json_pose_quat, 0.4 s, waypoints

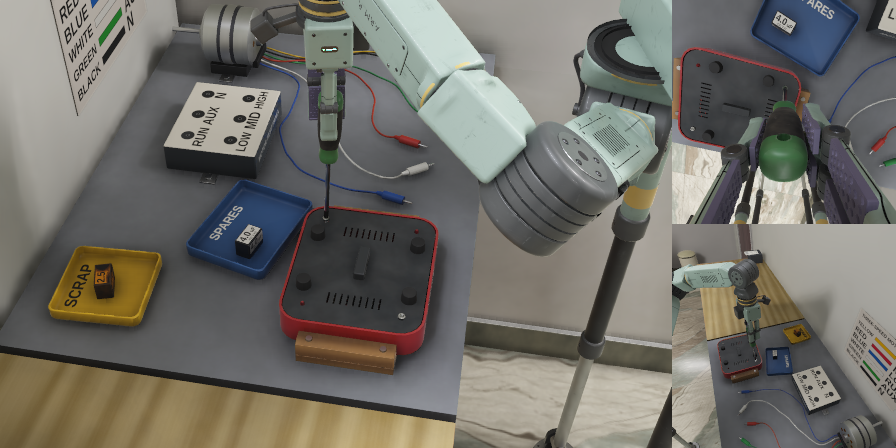R 594 -16 223, 0 0 -100, -2 -100 0, 31. Base. Camera 659 885 886, -6 -73 -68, -100 8 0
{"arm": {"position": [0.594, -0.016, 0.223], "rotation": [0.001, 1.000, -0.009, 0.001], "gripper": 0.031}, "base": [0.000, 0.000, 0.000]}

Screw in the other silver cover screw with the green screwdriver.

{"arm": {"position": [0.597, -0.014, 0.220], "rotation": [0.002, 0.895, -0.447, 0.000], "gripper": 0.001}}
